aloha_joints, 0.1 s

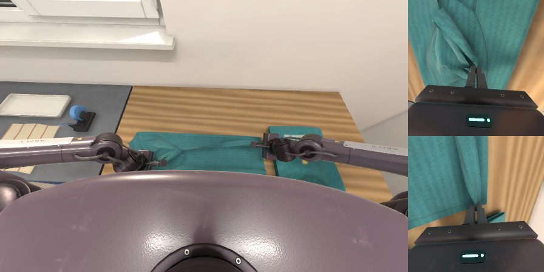R joints 80 75 -128 125 -19 -43 -157, 394 -277 30, 49 -1 -87, 87 -1 49, 5. L joints 77 76 -124 139 -48 -44 46, 256 242 42, 19 0 -98, -98 1 -19, 2. Torso joints 755. Base. Camera 116 2 664, 44 2 -90, 4 -100 0
[1.350, 1.333, -2.172, 2.419, -0.833, -0.766, 0.804, 0.02, 1.395, 1.311, -2.236, 2.173, -0.325, -0.755, -2.745, 0.04, 0.755, 0.000, 0.000, 0.000]

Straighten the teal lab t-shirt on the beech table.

[1.286, 1.340, -2.135, 2.405, -0.793, -0.783, 0.759, 0.05, 1.388, 1.309, -2.243, 2.169, -0.299, -0.758, -2.761, 0.06, 0.754, 0.000, 0.000, 0.000]
